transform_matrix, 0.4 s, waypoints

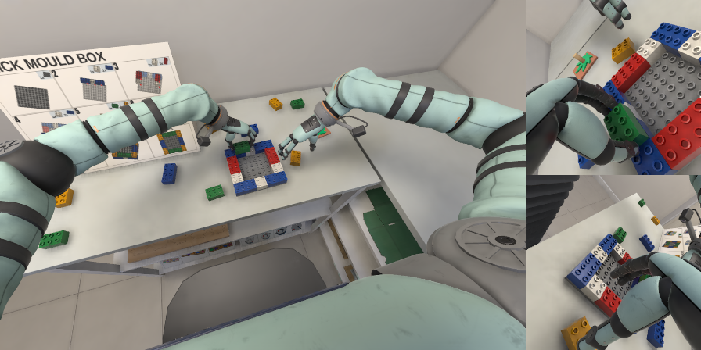R 421 -221 88, 0 0 -100, -4 100 0, 78, tips 13 -6 105, 20 84 105, 5 85 105. L 511 -71 49, -1 0 -100, -3 100 0, 41, tips 14 -14 104, 20 -68 105, 6 -68 105. Base. Head -15 53. Camera 140 -21 529, 46 -16 -87, -26 -96 4
right matrix: -0.999 -0.035 0.000 0.421 -0.035 0.999 0.002 -0.221 0.000 0.002 -1.000 0.088; gripper: 0.078; thumb: 0.013 -0.006 0.105; index: 0.020 0.084 0.105; middle: 0.005 0.085 0.105
left matrix: -0.999 -0.035 -0.010 0.511 -0.035 0.999 -0.002 -0.071 0.010 -0.002 -1.000 0.049; gripper: 0.041; thumb: 0.014 -0.014 0.104; index: 0.020 -0.068 0.105; middle: 0.006 -0.068 0.105
base: 0.000 0.000 0.000
head: -0.270 0.919

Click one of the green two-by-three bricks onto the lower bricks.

right matrix: -0.999 -0.035 0.000 0.421 -0.035 0.999 0.000 -0.221 0.000 0.000 -1.000 0.088; gripper: 0.079; middle: 0.005 0.086 0.105
left matrix: -0.999 -0.035 -0.010 0.512 -0.035 0.999 -0.001 -0.071 0.010 -0.001 -1.000 0.041; gripper: 0.026; thumb: 0.016 -0.045 0.094; index: 0.019 -0.052 0.102; middle: 0.005 -0.054 0.101
